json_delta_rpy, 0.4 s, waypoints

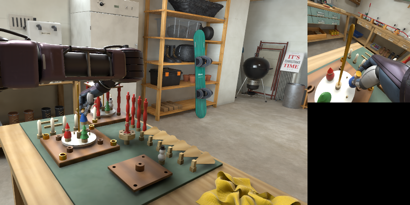R 501 -49 134, -34 5 -94, 20 98 -2, 3, tips 13 27 105, 14 49 106, 6 37 55, -8 35 49, -18 34 45. Base. Camera -209 -584 422, 91 32 -26, 34 -94 6

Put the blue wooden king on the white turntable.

{"arm": {"position": {"x": -21.0, "y": 29.6, "z": -25.9}, "rotation": {"roll": 0.1, "pitch": -0.1, "yaw": 4.5}, "grip": 0.00, "thumb": {"thumb_x": 0.8, "thumb_y": 7.9, "thumb_z": -2.3}, "index": {"index_x": 1.0, "index_y": -8.4, "index_z": -2.8}, "middle": {"middle_x": -0.1, "middle_y": 0.0, "middle_z": 0.7}, "ring": {"ring_x": -0.1, "ring_y": 0.2, "ring_z": 0.6}, "little": {"little_x": 0.7, "little_y": 0.3, "little_z": 0.9}}, "base": {"forward": 0.0, "left": 0.2, "turn_left": 0.0}}
